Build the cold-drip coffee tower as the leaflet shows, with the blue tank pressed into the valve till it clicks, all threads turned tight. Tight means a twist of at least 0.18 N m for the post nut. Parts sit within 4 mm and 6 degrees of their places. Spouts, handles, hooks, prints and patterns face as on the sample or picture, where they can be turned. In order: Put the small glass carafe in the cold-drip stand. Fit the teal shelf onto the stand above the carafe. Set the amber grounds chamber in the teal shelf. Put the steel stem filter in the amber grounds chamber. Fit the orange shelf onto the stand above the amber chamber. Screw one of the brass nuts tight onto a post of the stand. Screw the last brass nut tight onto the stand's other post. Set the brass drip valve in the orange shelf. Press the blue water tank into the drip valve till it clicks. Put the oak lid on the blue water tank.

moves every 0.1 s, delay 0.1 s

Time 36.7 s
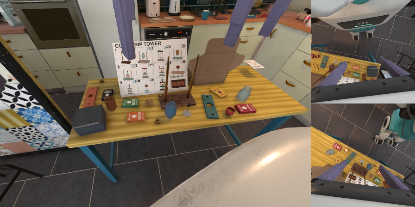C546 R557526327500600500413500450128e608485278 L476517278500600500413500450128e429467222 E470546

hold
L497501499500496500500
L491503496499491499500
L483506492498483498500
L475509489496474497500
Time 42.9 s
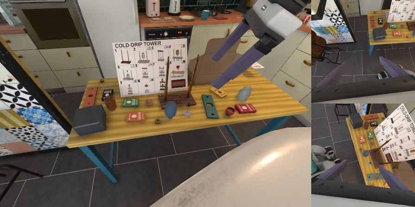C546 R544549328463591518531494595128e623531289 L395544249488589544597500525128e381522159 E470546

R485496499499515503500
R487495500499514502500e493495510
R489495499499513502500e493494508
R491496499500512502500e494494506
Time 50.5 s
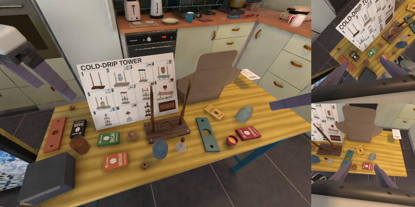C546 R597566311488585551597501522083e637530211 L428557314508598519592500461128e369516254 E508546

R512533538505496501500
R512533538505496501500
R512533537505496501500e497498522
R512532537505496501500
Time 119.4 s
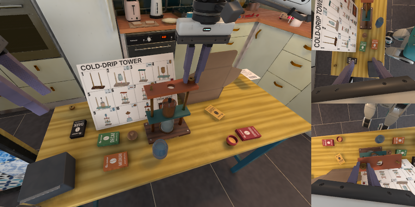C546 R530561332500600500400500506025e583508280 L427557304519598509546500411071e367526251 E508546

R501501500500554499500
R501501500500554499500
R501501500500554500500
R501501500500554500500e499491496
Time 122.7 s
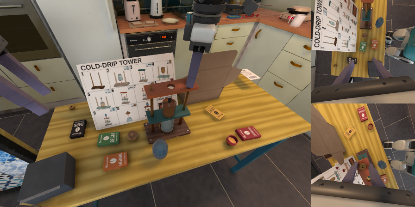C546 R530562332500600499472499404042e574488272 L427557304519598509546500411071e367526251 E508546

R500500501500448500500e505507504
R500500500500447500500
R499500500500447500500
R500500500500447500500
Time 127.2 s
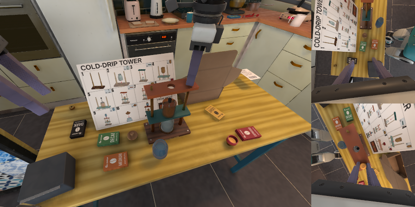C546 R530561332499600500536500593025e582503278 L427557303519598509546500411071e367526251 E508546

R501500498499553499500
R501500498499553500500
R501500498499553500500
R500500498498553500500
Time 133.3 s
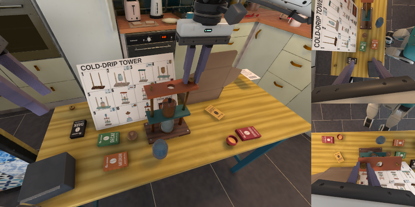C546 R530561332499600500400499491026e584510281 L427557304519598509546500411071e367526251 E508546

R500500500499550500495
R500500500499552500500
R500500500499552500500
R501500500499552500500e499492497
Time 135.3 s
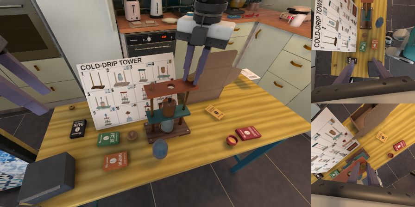C546 R530561332499600501581502441025e580494274 L427557304519598509546500411071e367526251 E508546

R500501499499552500500e493489495
R500501499498552500500
R500501499498552500500
R500501499499548500500
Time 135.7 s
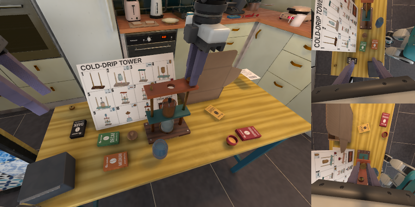C546 R530561332498600501515501401025e577490272 L427557304519598509546500411071e367526251 E508546

R500500499499530500500
R500500499499511500500
hold
hold
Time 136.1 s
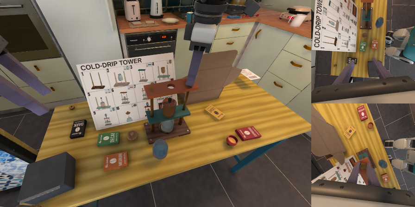C546 R530561332499600501468500405025e575487271 L427557303519598509546500411071e367526251 E508546

R500500499500499500517
R500500499500498500500
R500500499499498500500
R500500499499494500500
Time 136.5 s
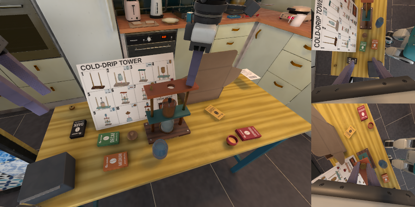C546 R530561332499600501469501405025e575487271 L427557303519598509546500411071e367526251 E508546

R500500499500476500500
R500500499500457500500
R500500499500448500500
R500500501501447500500e505507504
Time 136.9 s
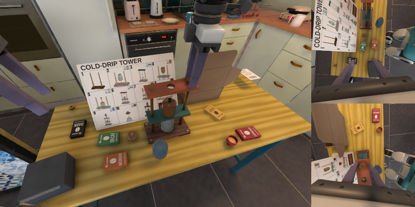C546 R530562332499600500513500401042e577490272 L427557304519598509546500411071e367526251 E508546

R500500501501447500500
R500500500501447499500
R500500500501448499500
R500500500501448500500
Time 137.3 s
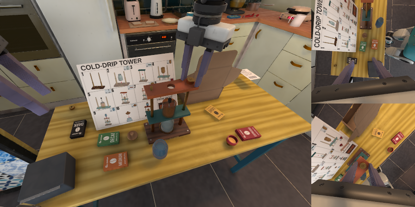C546 R530562332500600500580501440042e579493274 L427557304519598509546500411071e367526251 E508546

R500500501501447500500
R500500501501447500500
R500500500501447500500
R500500500501447500500e503506502
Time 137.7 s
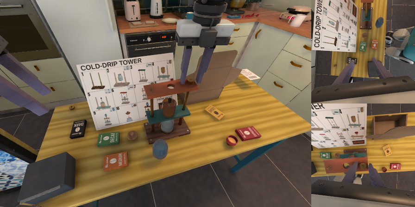C546 R530562332499600501599501516042e581498276 L427557304519598509546500411071e367526251 E508546

R500500500501448499500
R500500500501448499500
R500500500500447500500
R500501500500447500500
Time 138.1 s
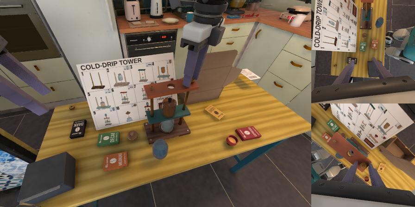C546 R530561332499600501557499582042e583501277 L427557304519598509546500411071e367526251 E508546

R500500500501448499500
R500500500501448499500e501504502
R500500500501447500500
R500500500500447500500
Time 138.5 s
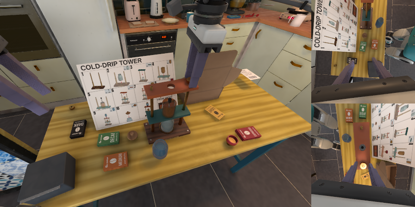C546 R530562332499600502482498598042e584504278 L427557304519598509546500411071e367526251 E508546

R500500500500447499500
R499500500501447499500
R500501500501447500500
R500500500501451500500
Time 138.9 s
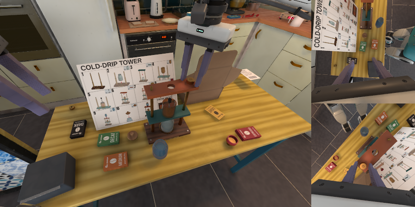C546 R530562332498600501416498555042e584507280 L427558304519598509546500411071e367526251 E508546

R500500500500470499500
R500500500500490499500
hold
hold
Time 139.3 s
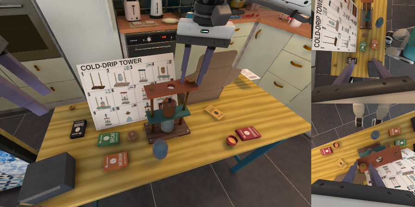C546 R530562332498600501402498521042e584509280 L427557304519598509546500411071e367526251 E508546

R500500500500501500475
hold
R500500500500501500500
R500500500500505500500
R500500500500522500500e500494497
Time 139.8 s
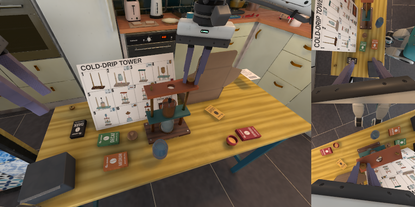C546 R530562332498600501402498522026e584509280 L427557304519598509546500411071e367526251 E508546

R500500500500541501500
R500500500499549501500
R500500500499550501500
R500500500499550500500
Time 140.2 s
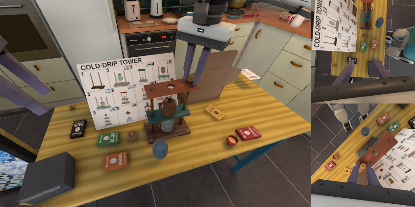C546 R530562332498600501426498567025e584507279 L427557304519598509546500411071e367526251 E508546

R500500500499551500500
R501500500499551500500e499492497
R501500499499550501500
R501500499499550500500
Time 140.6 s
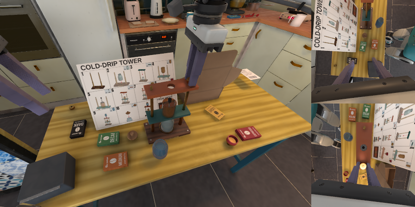C546 R530562332499600501493499600025e583504279 L427557304519598509546500411071e367526251 E508546

R501500499499551500490
R500500499499551500500
R500500499499550500500e497491496
R500500499499550501500
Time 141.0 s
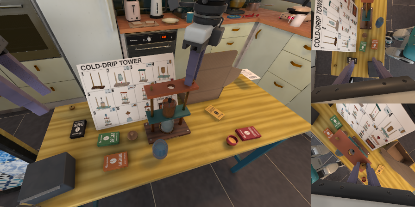C546 R530562332499600501564499577025e583501278 L427557304519598509546500411071e367526251 E508546

R500500499499551501500
R500500499498551501500
R500500499498550501500
R500500499499550501500e496490495
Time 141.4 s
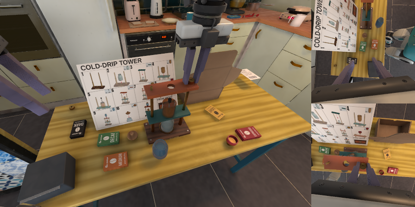C546 R530562332499600501599500511025e581498276 L427557303519598509546500411071e367526251 E508546

R500500499499551501500
R500500499499551501500
R500500499499549501500
R500500499500542500500
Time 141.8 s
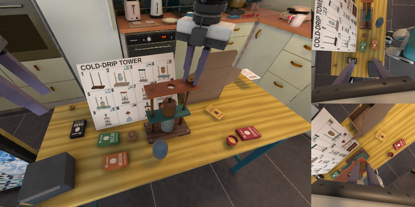C546 R530562332499600500579501439025e579494274 L427557303519598509546500411071e367526251 E508546

R500500499500534500500
R500500499499530500500
R500500499499530500500
R500500499499532501500
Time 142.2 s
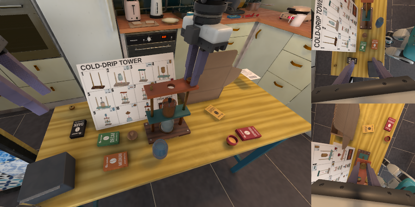C546 R530562332499600500536501407025e578491273 L427557304519598509546500411071e367526251 E508546

R501500499500532500500
R501501499499531500500
R500501499499528500500e494493497
R500500499499519500500
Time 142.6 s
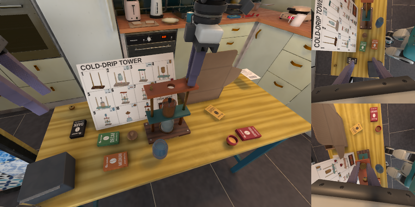C546 R530562332498600500491500400025e577489272 L427557304519598509546500411071e367526251 E508546

hold
hold
hold
R500500499500501500513 L496505505500500501479
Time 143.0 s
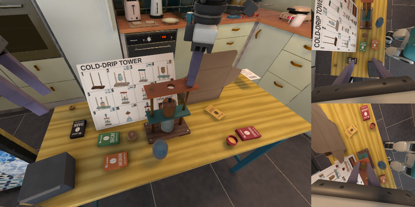C546 R530562332498600500476500403025e576488271 L427557303519598509546500411071e367526251 E508546

L491511512
L485519520499499502500
L480526527498499503500
R500500501500501500500 L476531531498499503500
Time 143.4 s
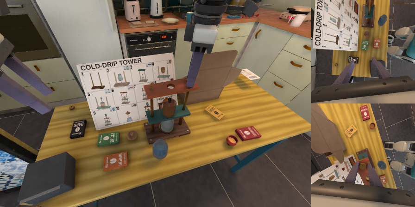C546 R530562332498600500475500403038e576488271 L423562309517598508546500411058e367526251 E508546

R500499501 L475533534499499503500
R500493500 L474533534500499504500
R501485499500499500500 L474533534500498504500
R508478493500494499500 L474533534499498503500e507496515
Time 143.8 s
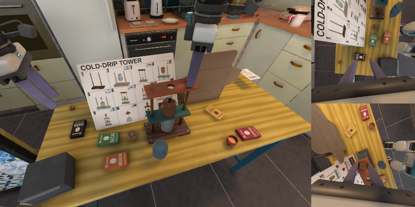C546 R530561332498600500474500403038e576488271 L413576323512599505547499412050e368527256 E508546

R517476487500487498500 L474533534499499503500e509496519
R528485478500479497500 L474532535500499504500
R535497472499473497500 L475533535499499504500
R538503470500471496500 L475533535499499504500
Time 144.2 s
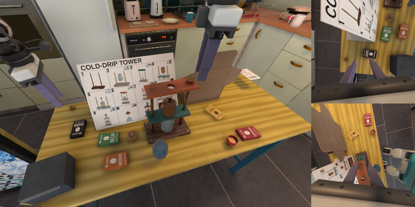C546 R537552326501600501493501400038e582484266 L401591337508600503549499413050e372527264 E508546

R539504470500470496500 L475533535500498504500
R538503469500470496500 L475531533500498504500
R539503470501470496500 L478528531500499503500
R539504471502470496500 L484522524500499502500
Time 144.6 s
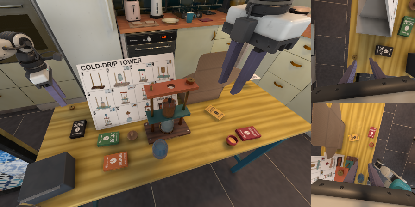C546 R554554313506600503538501407038e600484255 L390605352502600500551499414050e381529278 E508546

R538504470501471497500e538513465 L490514516
R537504470501471497500 L495506509501500501500
R537504470502470497500
R537504471503470497500
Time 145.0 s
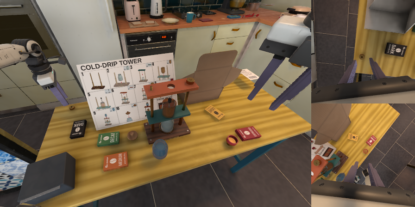C546 R571555300508599510575501433038e618491239 L385612359501600499552499414050e388533285 E508546

R537503471503471498500
R535503472502472498500
R532503474502474498500
R524502481502480499500
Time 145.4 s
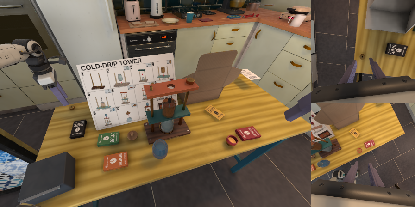C546 R586557287504598518596501472038e632508220 L385612359500600500552500414050e388533285 E508546

R516502487501487500500
R507501494
R502500498499499499500
hold
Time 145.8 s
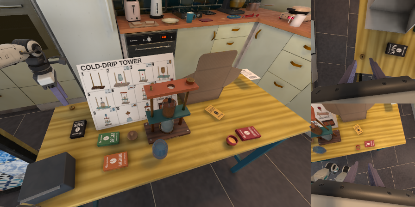C546 R594558281500598521600501494038e636520211 L385612359500600500552500414050e388533285 E508546

hold
L501506501
L501513502
L501521503500500501500
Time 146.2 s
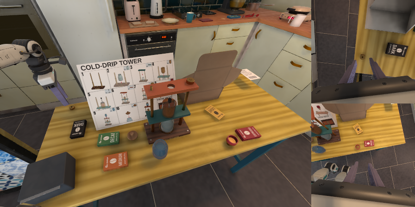C546 R594558281501598521600500494038e636520212 L385613360500600500552500414050e388534286 E508546

L501524503
L501523501
L500518500
L500513501
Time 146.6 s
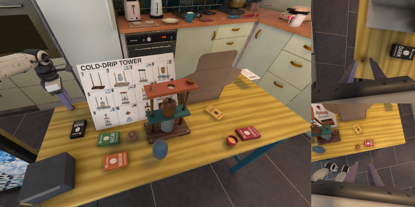C546 R594558281501598521600500493038e636520212 L385623360499600500552500415050e391538288 E508546

L500510500
L500506500
hold
hold
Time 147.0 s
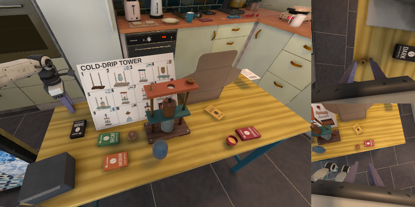C546 R594558281501598521600500493038e636520212 L385627361499600500552500414050e392540288 E508546

hold
L500500500500500500471
hold
hold
hold
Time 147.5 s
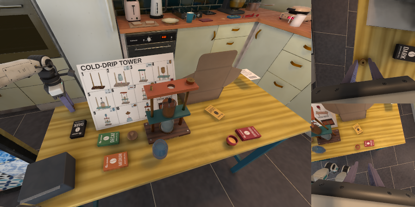C546 R594558281501598521600500493038e636520212 L385628361499600500552500414029e392540288 E508546

hold
hold
L500497500500500500494
L500491500
L501481499500499500500
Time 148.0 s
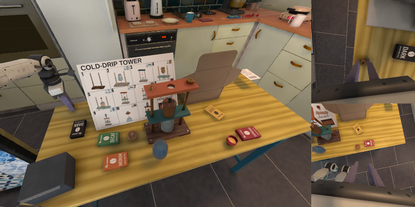C546 R594558281501598521600500493038e636520212 L385627361499600500552500414025e392540288 E508546

L503471498500497500500
L509465493499492500500
L518462486499485500500
L525462480500479500500
